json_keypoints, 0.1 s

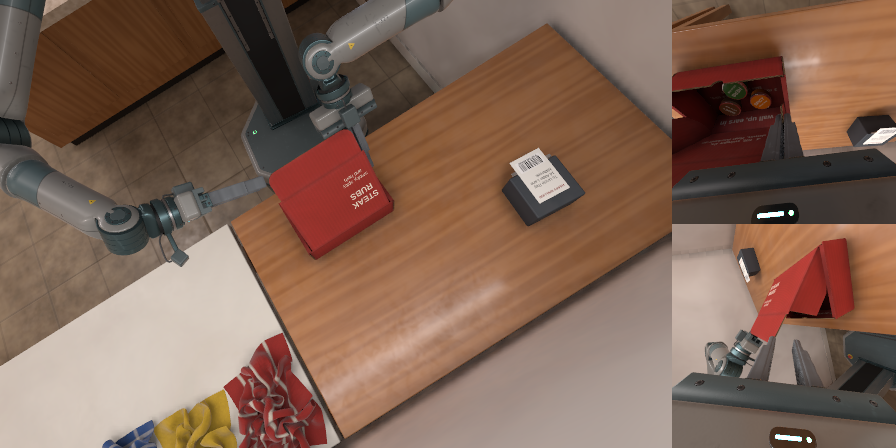R 580 -144 228, -13 86 -50, -39 -51 -77, 32. L 604 93 131, 53 4 -85, -12 99 -3, 3. Base. Camera 957 -9 922, -30 -3 -95, 41 90 -16
{"right": {"points": [595.3, -246.6, 288.2, 590.2, -130.6, 248.3, 569.7, -156.8, 208.5]}, "left": {"points": [540.0, 88.5, 233.0, 602.4, 104.6, 131.2, 605.1, 81.9, 131.8]}, "base": [0.0, 0.0, 0.000]}

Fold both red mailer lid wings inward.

{"right": {"points": [603.8, -252.0, 264.7, 594.7, -131.1, 245.6, 569.0, -150.5, 205.0]}, "left": {"points": [540.7, 89.7, 231.7, 602.5, 106.0, 129.5, 605.3, 81.1, 130.2]}, "base": [0.0, -0.1, 0.000]}
